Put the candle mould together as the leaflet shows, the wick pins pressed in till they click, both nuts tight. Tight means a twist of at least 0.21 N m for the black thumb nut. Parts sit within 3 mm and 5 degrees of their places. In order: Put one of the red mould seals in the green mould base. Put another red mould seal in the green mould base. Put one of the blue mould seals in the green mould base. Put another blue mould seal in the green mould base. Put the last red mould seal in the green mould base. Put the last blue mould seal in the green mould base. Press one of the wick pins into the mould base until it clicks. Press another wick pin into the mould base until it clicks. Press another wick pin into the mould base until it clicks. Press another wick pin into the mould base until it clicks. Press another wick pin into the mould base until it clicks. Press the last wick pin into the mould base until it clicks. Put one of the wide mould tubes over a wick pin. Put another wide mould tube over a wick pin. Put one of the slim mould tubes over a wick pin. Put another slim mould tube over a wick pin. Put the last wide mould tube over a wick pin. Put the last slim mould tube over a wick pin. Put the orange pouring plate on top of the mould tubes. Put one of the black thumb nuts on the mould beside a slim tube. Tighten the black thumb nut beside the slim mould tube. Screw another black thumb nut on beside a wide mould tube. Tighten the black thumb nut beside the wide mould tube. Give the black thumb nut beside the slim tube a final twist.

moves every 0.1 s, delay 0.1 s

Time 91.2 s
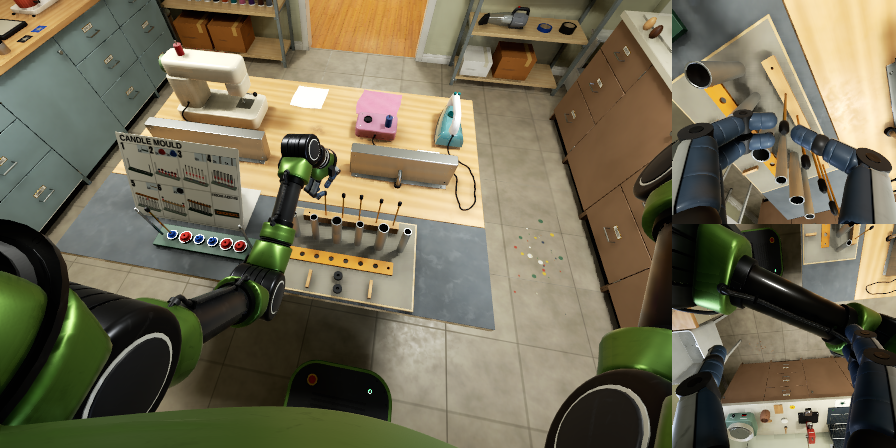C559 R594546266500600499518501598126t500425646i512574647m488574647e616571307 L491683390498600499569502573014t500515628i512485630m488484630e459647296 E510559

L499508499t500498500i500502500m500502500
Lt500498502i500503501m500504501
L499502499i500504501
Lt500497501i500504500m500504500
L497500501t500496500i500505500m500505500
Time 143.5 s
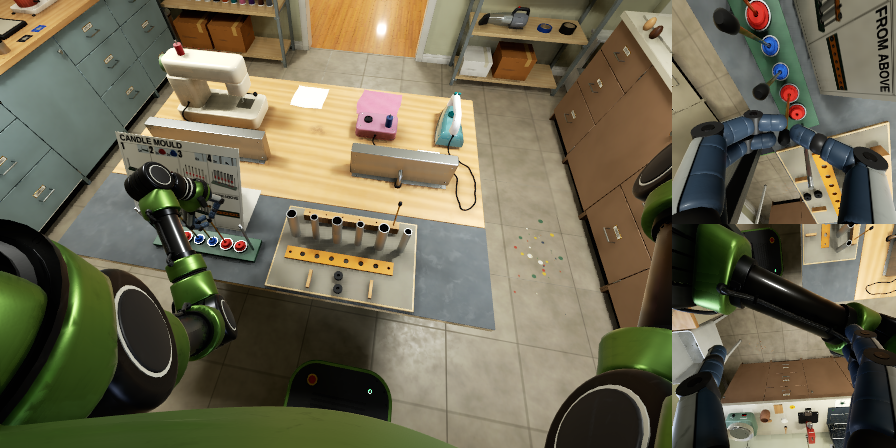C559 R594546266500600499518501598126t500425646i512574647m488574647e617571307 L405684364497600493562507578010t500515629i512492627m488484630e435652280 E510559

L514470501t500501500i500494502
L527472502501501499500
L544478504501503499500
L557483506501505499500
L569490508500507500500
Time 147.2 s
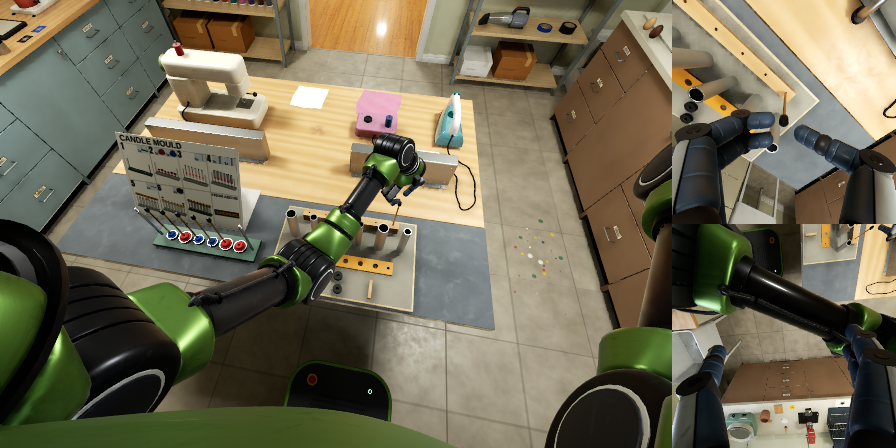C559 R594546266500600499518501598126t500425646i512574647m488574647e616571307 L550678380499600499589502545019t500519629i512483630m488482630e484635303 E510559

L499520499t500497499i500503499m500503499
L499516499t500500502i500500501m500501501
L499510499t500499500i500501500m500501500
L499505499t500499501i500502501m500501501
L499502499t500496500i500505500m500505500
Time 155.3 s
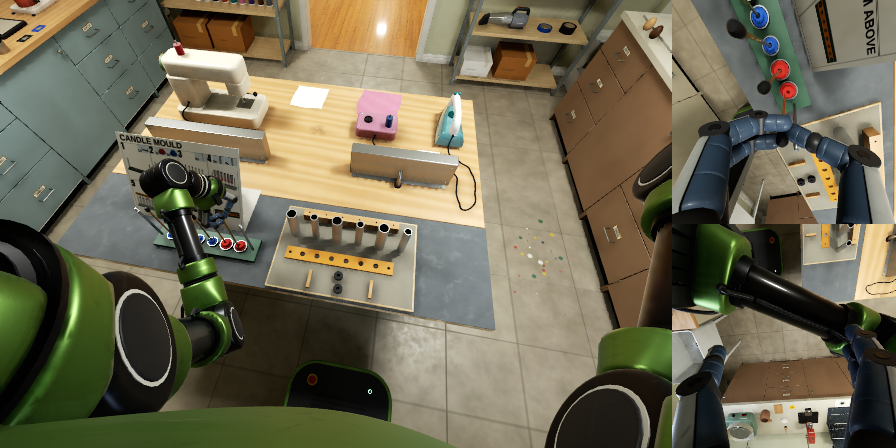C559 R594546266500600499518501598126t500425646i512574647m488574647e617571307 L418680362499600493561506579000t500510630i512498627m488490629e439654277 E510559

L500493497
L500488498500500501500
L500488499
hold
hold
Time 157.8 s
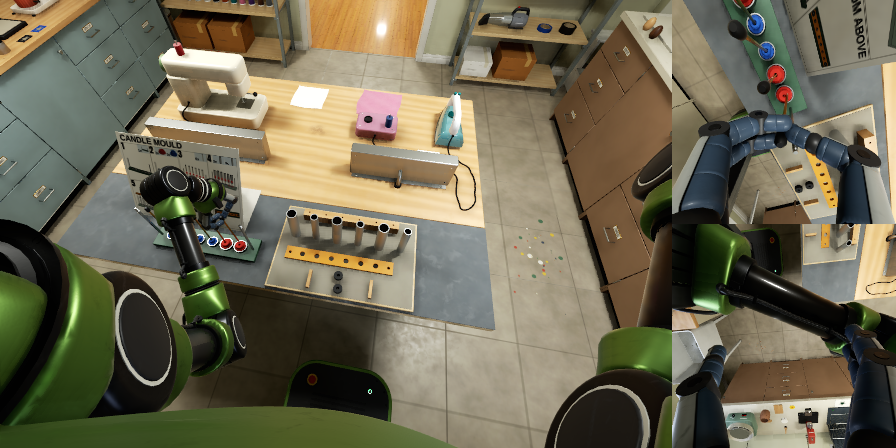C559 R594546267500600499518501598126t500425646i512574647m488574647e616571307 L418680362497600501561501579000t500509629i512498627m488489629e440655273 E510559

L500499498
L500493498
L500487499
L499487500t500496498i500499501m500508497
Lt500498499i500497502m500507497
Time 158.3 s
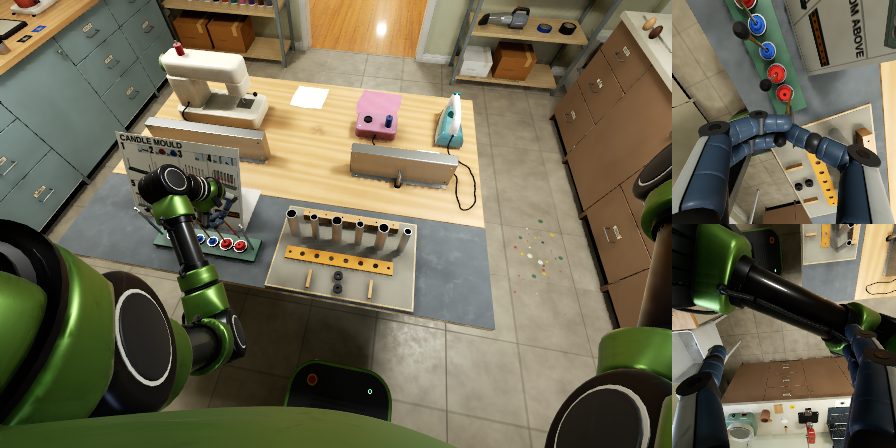C559 R594546266500600499518501598126t500425646i512574647m488574647e616571307 L418678362497600501561501579000t500509629i512498627m488489630e440655274 E510559

hold
hold
Lm500506497
hold
L500500499497500501500
L500500499492500501500
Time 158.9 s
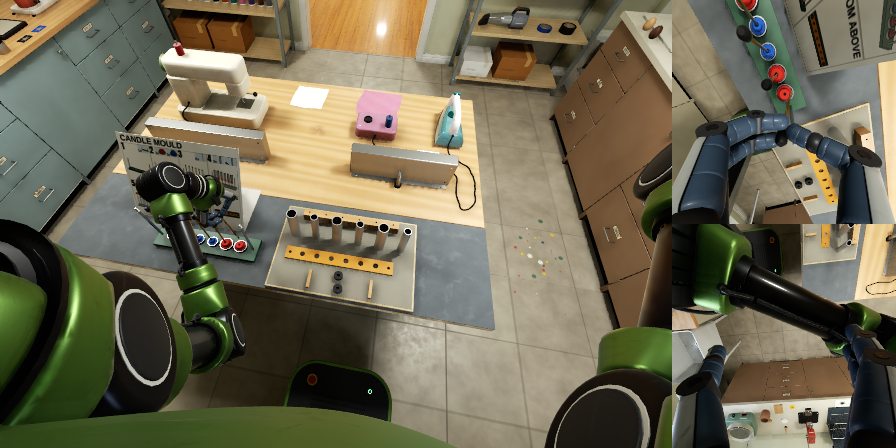C559 R594546266500600499518501598126t500425646i512574647m488574647e616571307 L418677362497600501561501579001t500510630i512496629m488489631e440655275 E510559

L500500499490500501500
hold
hold
hold
hold
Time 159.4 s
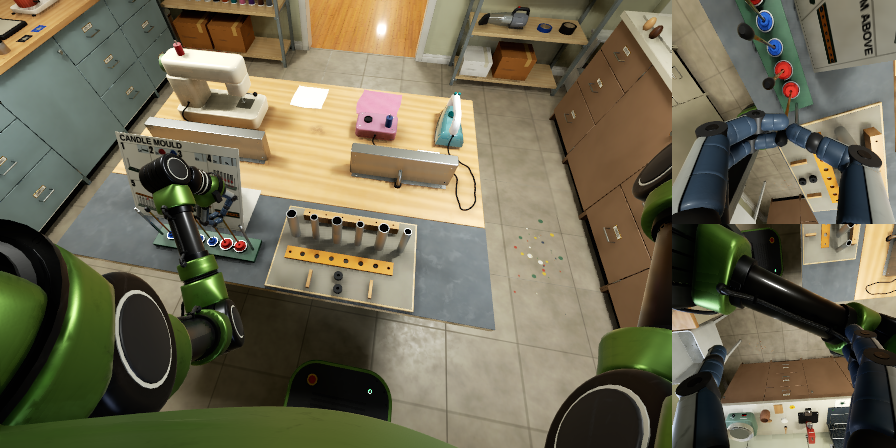C559 R594546266500600499518501598126t500425646i512574647m488574647e616571307 L418677362495600491561510578001t500510630i512496629m488489631e439654278 E510559

hold
hold
L499501499500500499500
L499502499499500498500
L499504498
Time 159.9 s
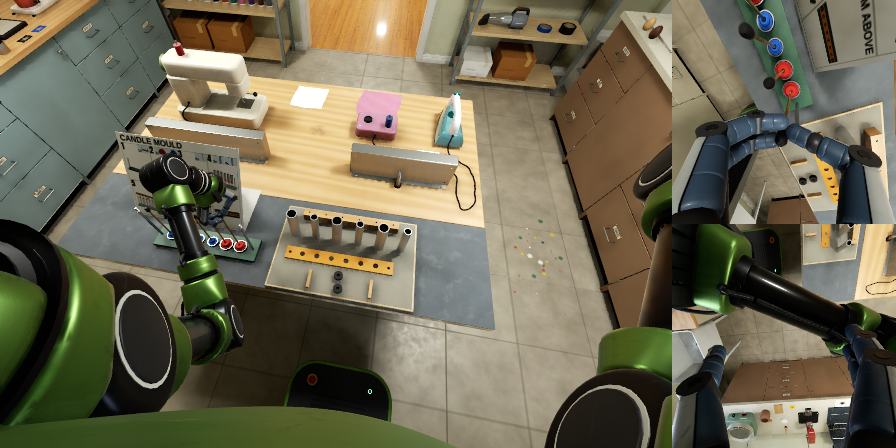C559 R594546266500600499518501598126t500425646i512574647m488574647e616571307 L418677362496600491561510578001t500510630i512496629m488489631e439653279 E510559

L500505498499500499500
L500506498
L500506499
L500506499
L500507499
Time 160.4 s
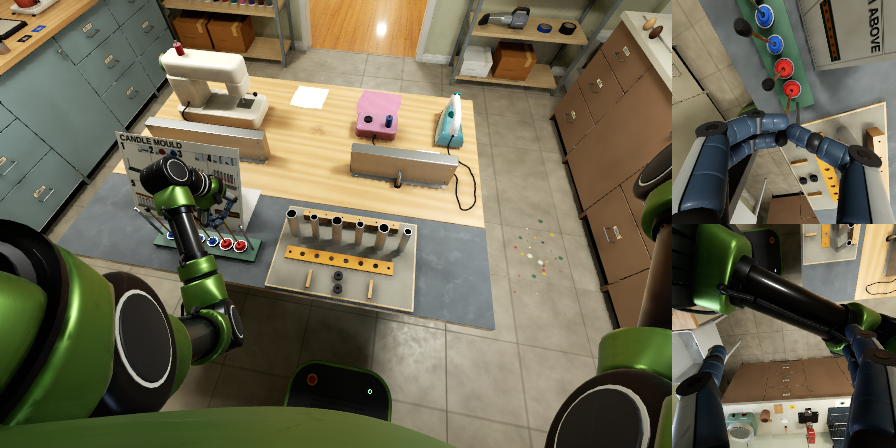C559 R594546266500600499518501598126t500425646i512574647m488574647e617571307 L418679361497599490561510578001t500510630i512496629m488489631e439654278 E510559

L500507499
L499507499
L499506499
L499506499
L500507499
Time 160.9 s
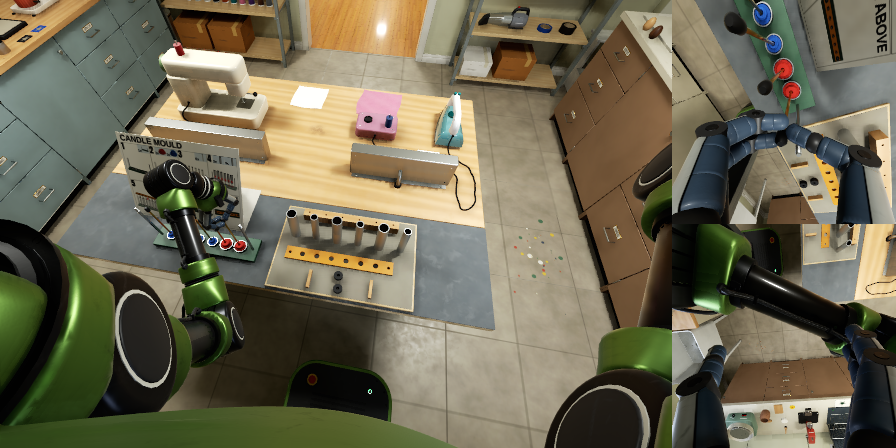C559 R594546266500600499518501598126t500425646i512574647m488574647e616571307 L418683362497599490561510578001t500510630i512496629m488489631e439654278 E510559

L500507499
L500507499
L500506499
L500505499
hold
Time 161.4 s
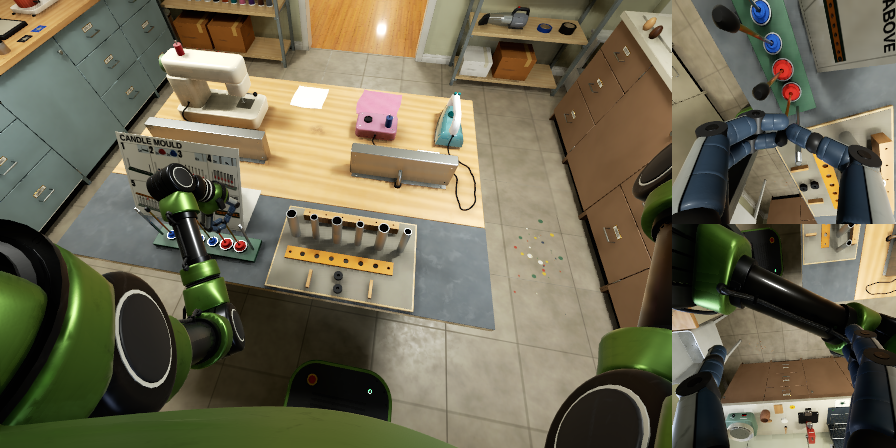C559 R594546266500600499518501598126t500425646i512574647m488574647e616571307 L418686362497599490561510578001t500510630i512496629m488489631e439654277 E510559

Lt500495497i500501499
L499501498m500507497
Lt500494497i500502499
Lt500493496i500502499m500508497
Lt500496498i500501499m500505498
L499500498t500499500i500499500m500501500
Lt500502500i500497501m500499500
L499499498t500503500i500496501m500497500
L500497498t500504500i500495501m500496500
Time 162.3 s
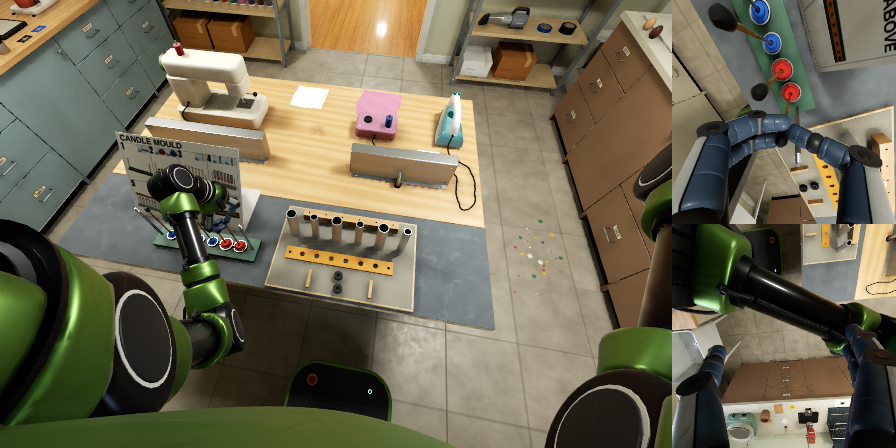C559 R594546266500600499518501598126t500425646i512574647m488574647e616571307 L418686362497599490561510578002t500511629i512497628m488489630e439654277 E510559

L500491499t500507500i500489501m500493500
L500484499t500509500i500488501m500494500
L501476499t500506500i500490501m500496500
L506472498t500505500i500492501m500496500
L516471498500502500500t500510500i500487501m500489500
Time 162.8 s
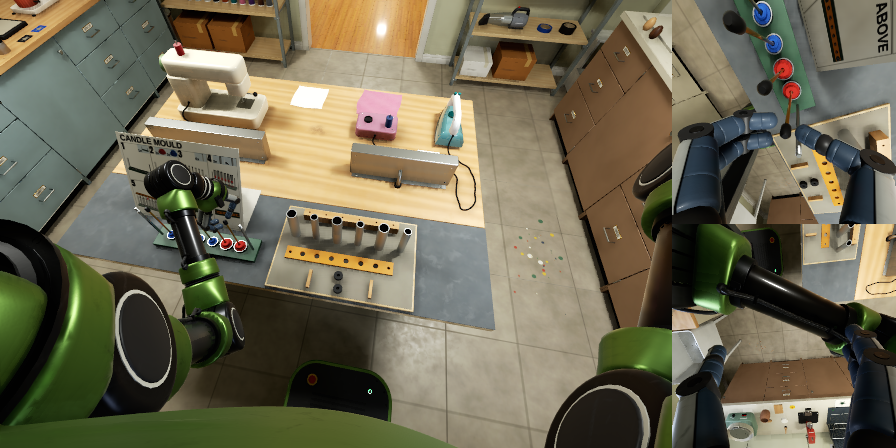C559 R594546266500600499518501598126t500425646i512574647m488574647e617571307 L418682361497599490561510578021t500521629i512484630m488481630e439654278 E510559

L529475498500503499500
L544480498501504499500
L557486497501505499500i500496500
L568493497502506500500
L575499497502507500500
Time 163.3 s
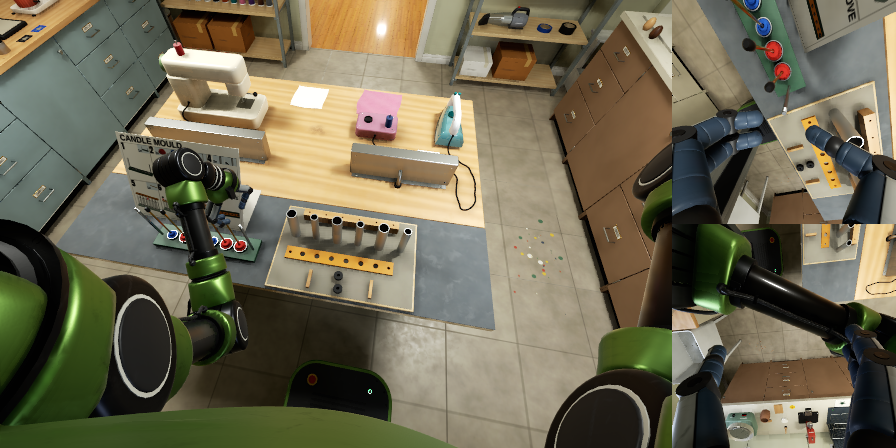C559 R594546266500600499518501598126t500425646i512574647m488574647e617571307 L429672361497600491564509576042t500530629i512472631m488471631e442654278 E510559

L578504498502507499500
L578506499502508499500
L578508499502508498500
L577510500502508498500
L577512501502507498500
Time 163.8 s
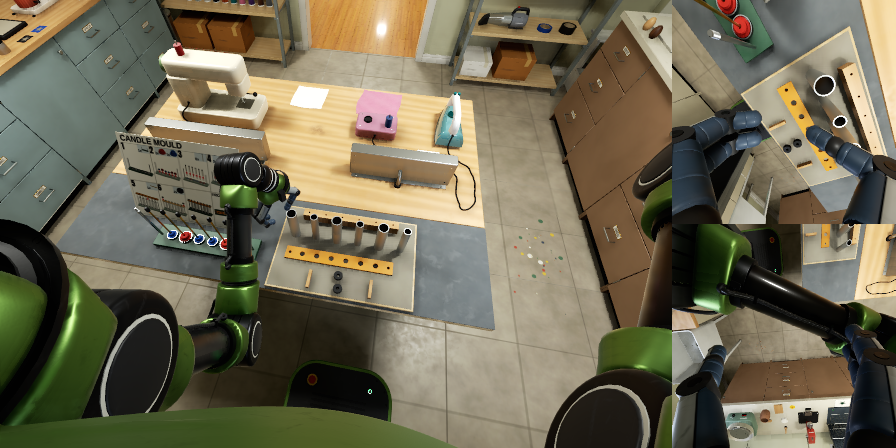C559 R594546266500600499518501598126t500425646i512574647m488574647e616571307 L464673361496600494573507568043t500531629i512470631m488471631e449655275 E510559

L577514501502507499500
L577516501502507499500
L577516501502507498500
L576516502502506498500
L575516502502506498500
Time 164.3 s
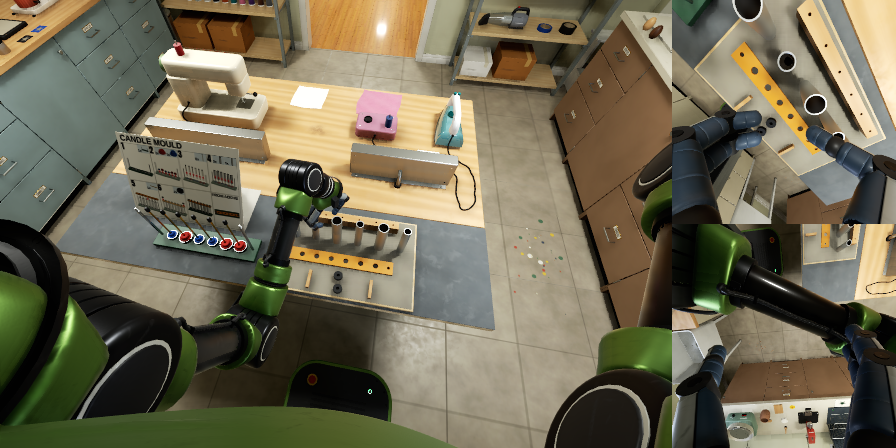C559 R594546266500600499518501598126t500425646i512574647m488574647e616571307 L494679361496600496579505561043t500531629i512470631m488471631e457654277 E510559

L572516502501505498500
L565515502501505499500
L557513502501504499500
L546511501
L536510501
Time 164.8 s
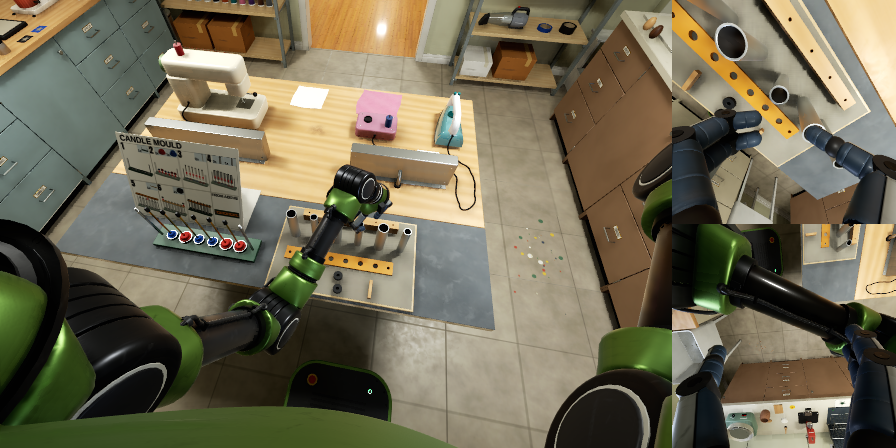C559 R594547266500600499518501598126t500425646i512574647m488574647e616571307 L527686362497600498584504554043t500531629i512470631m488471631e467650284 E510559

L524507500501501498500
L512504500
hold
hold
hold
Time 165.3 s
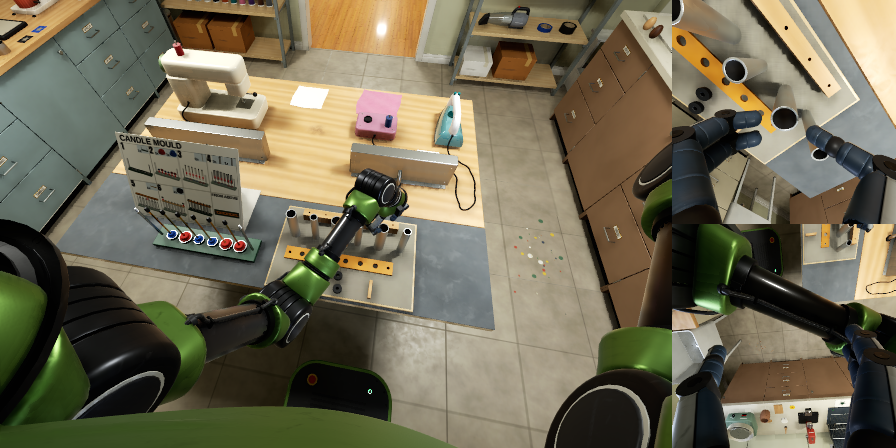C559 R594546266500600499518501598126t500425646i512574647m488574647e616571307 L537689363498600499585502553043t500531629i512470631m488471631e472649286 E510559

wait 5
L498499499
hold
hold
hold
L500507499t500499500i500501500m500501500
L500515498t500496498i500503499m500503499
L500524498t500498500i500501500m500501500
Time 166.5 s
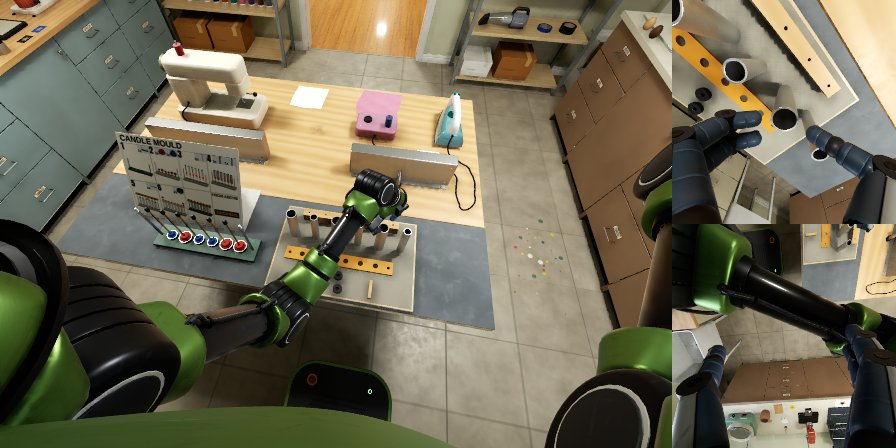C559 R594546266500600499518501598126t500425646i512574647m488574647e616571307 L537689363499600499585502553043t500530629i512470631m488471631e472649286 E510559

L499527498t500495498i500504499m500504499
L499523499t500499500i500501500m500501500
L499516499t500496499i500504499m500504499
L499509499t500497502i500504501m500504501
Li500504501m500504501
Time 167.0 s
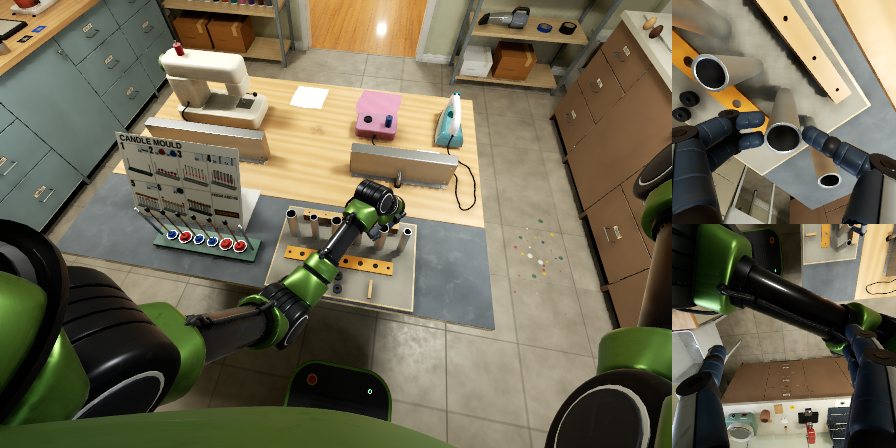C559 R594546266500600499518501598126t500425646i512574647m488574647e616571307 L538699363498600499585502553035t500526628i512474630m488474630e471649285 E510559

Lt500497501i500504501m500504501
Lt500495500i500505500m500505500
Lt500499500i500505500m500505500
Lt500498499i500501499m500501499
Lt500494497i500503498m500503498
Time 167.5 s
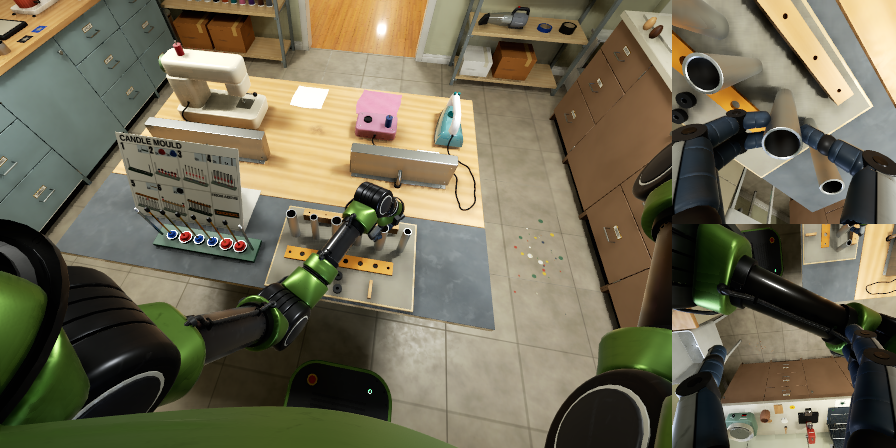C559 R594546266500600499518501598126t500425646i512574647m488574647e616571307 L538700363499600499585502553027t500523630i512479631m488479631e471649285 E510559

Lt500489494i500506497m500505497
L499495499i500507497m500507497
L499487499t500490495i500508497m500508497
L499476499
L499468499t500491496
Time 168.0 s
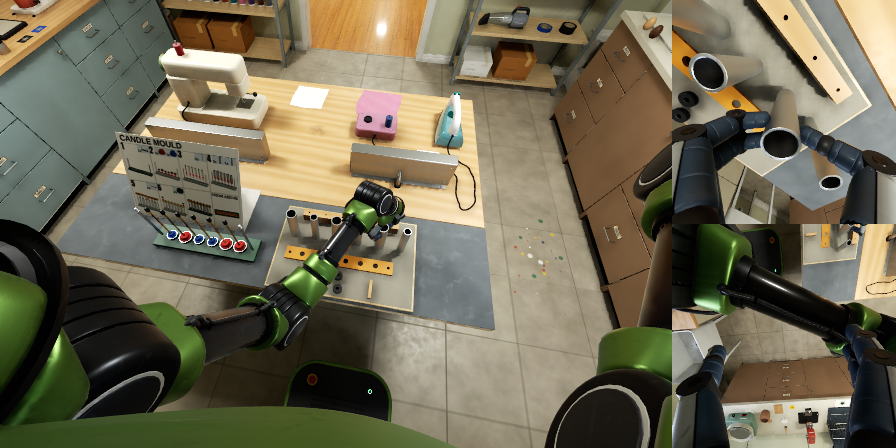C559 R594546266500600499518501598126t500425646i512574647m488574647e616571307 L538698362498600499585502553025t500521629i512479631m488479631e471649285 E510559

L494463497500499500500
L485462493500497500500
L472462487500494500500
L458462481500491501500
L445462480500488501500
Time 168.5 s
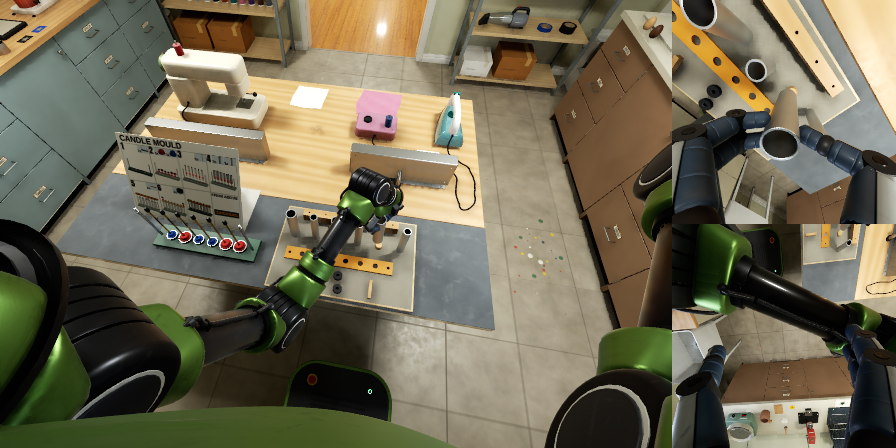C559 R594547266500600499518501598126t500425646i512574647m488574647e616571307 L532683360499600499583501556025t500521628i512479631m488479631e469650283 E510559

L434463482500486500500
L426465487500485500500
L421468493499484500500
L419470498499483501500
L419472501499482501500
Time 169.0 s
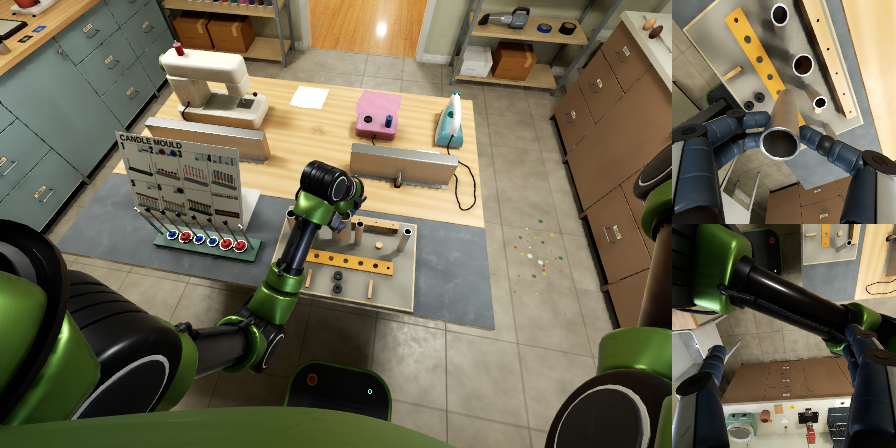C559 R594546266500600499518501598126t500425646i512574647m488574647e616571307 L504668355500600499569501572025t500521628i512479631m488479631e459654275 E510559

L419473503500482501500
L418472504500483501500
L418471505500483501500
L419470506499484501500
L419470507499484501500
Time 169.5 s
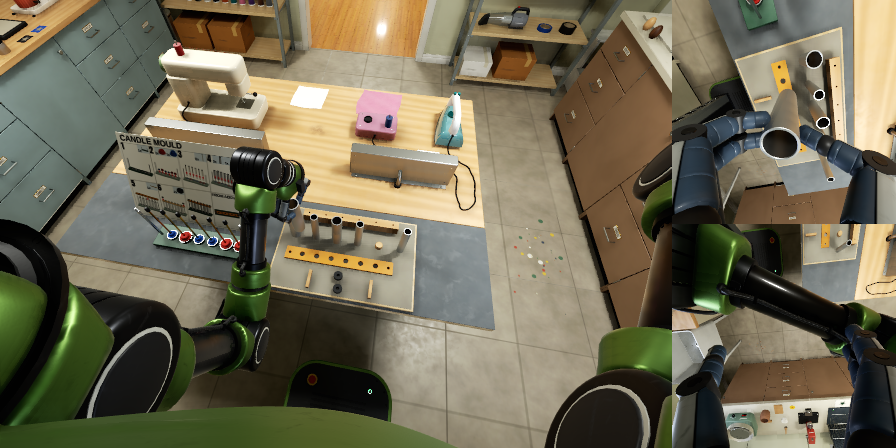C559 R594546266500600499518501598126t500425646i512574647m488574647e616571307 L473658356500600499551501586025t500521628i512479631m488479631e452655274 E510559

L419471507500485501500
L419476507500486501500
L420484507500488501500
L425493506500490501500
L434502505500491501500
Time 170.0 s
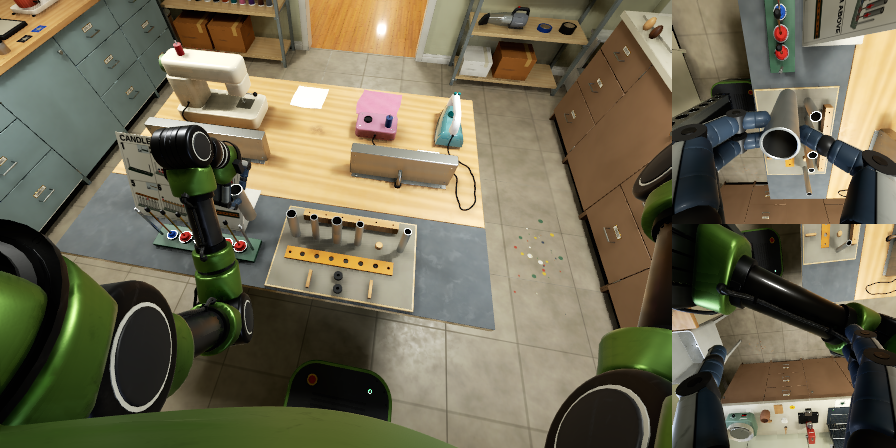C559 R594546266500600499518501598126t500425646i512574647m488574647e616571307 L440647359500600499531501595025t500521628i512479631m488479631e444653283 E510559

L449510503500493501500
L465515502t500492497i500509496m500509496
L480515500
L491510500
hold
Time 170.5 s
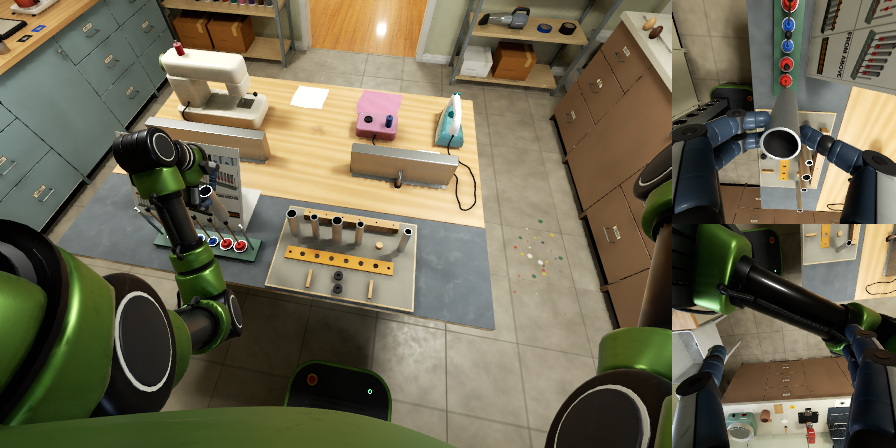C559 R594546266500600499518501598126t500425646i512574647m488574647e617571307 L419652361500600498523502597025t500521629i512479631m488479631e438652284 E510559

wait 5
L500499498
hold
hold
L500499499497500500500
L500499499495500500500
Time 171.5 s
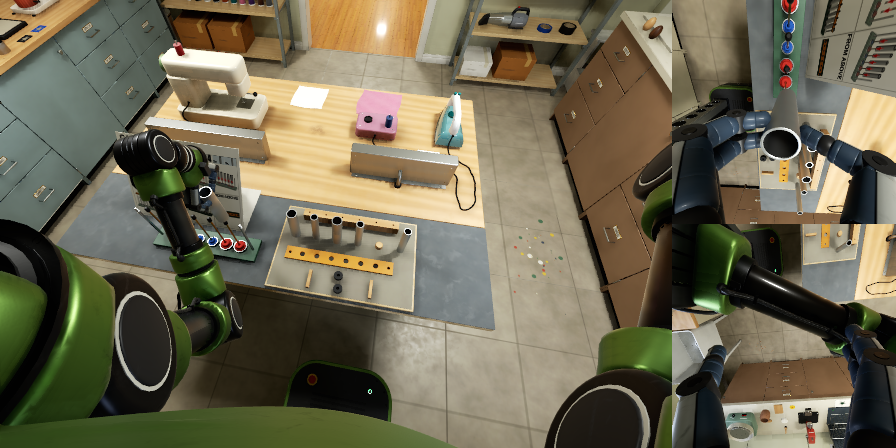C559 R594546266500600499518501598126t500425646i512574647m488574647e616571307 L419652361499600499523502597025t500521629i512479631m488479631e438652283 E510559

L500500499
L500502499
L500506499
L500512499
L500523498
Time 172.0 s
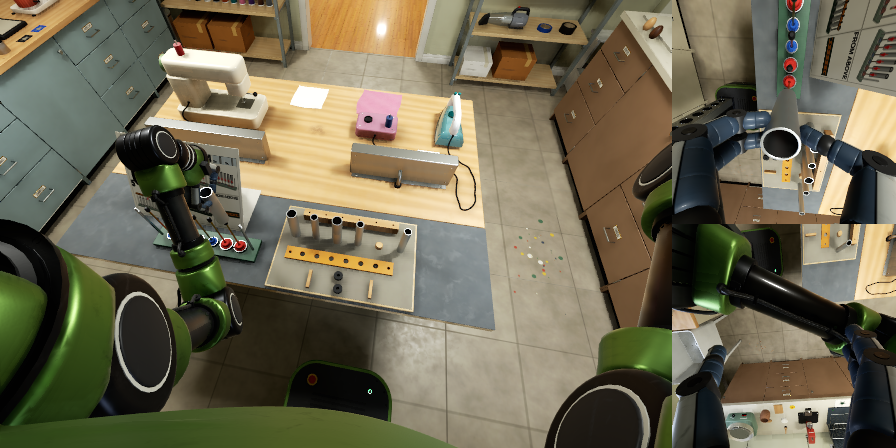C559 R594546266500600499518501598126t500425646i512574647m488574647e616571307 L419653361499600494523506597025t500521629i512479631m488479631e438652284 E510559

L500535498
L500547498
L499555499
L499559499
L499558499
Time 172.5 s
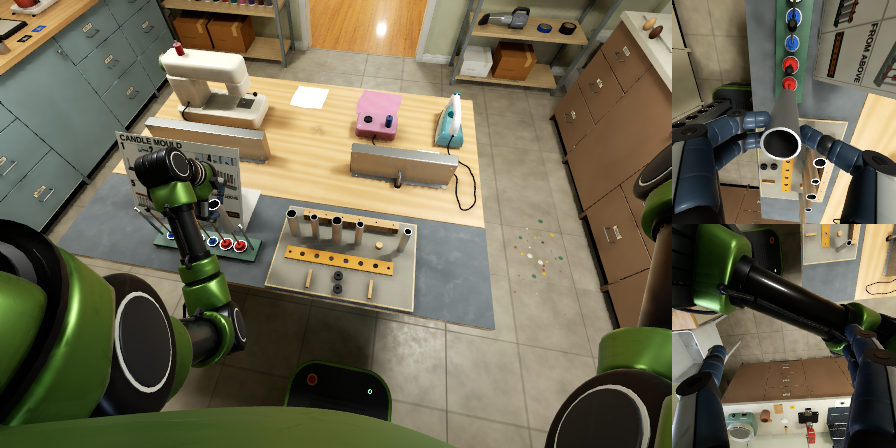C559 R594546266500600499518501598126t500425646i512574647m488574647e616571307 L419668361499600494523506597025t500521629i512479631m488479631e441654276 E510559

L500550498
L500539498
L500526498
L500516499
hold
